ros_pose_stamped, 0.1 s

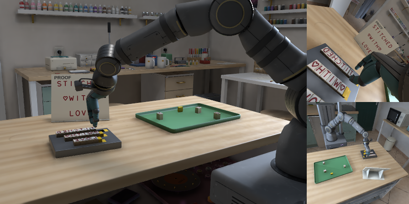R 525 323 51, -1 4 -100, 99 -13 -1, 13, tips 13 21 104, 13 56 105, 5 38 54. Base. Camera -278 638 307, 82 -53 -22, -54 -84 1
pose: {position: {x: 0.5253, y: 0.3234, z: 0.0511}, orientation: {x: -0.751, y: -0.661, z: -0.010, w: 0.016}}
gripper: {position: 0.0128}
thumb: {thumb_x: 0.0127, thumb_y: 0.0214, thumb_z: 0.1038}
index: {index_x: 0.0129, index_y: 0.0559, index_z: 0.1050}
middle: {middle_x: 0.0054, middle_y: 0.0377, middle_z: 0.0535}
base: {forward: 0.0000, left: 0.0000, turn_left: 0.000}

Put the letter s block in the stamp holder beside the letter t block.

pose: {position: {x: 0.5322, y: 0.2855, z: 0.0691}, orientation: {x: -0.743, y: -0.669, z: -0.009, w: 0.015}}
gripper: {position: 0.0150}
thumb: {thumb_x: 0.0128, thumb_y: 0.0199, thumb_z: 0.1038}
index: {index_x: 0.0130, index_y: 0.0586, index_z: 0.1050}
middle: {middle_x: 0.0054, middle_y: 0.0367, middle_z: 0.0580}
base: {forward: 0.0000, left: 0.0002, turn_left: 0.000}
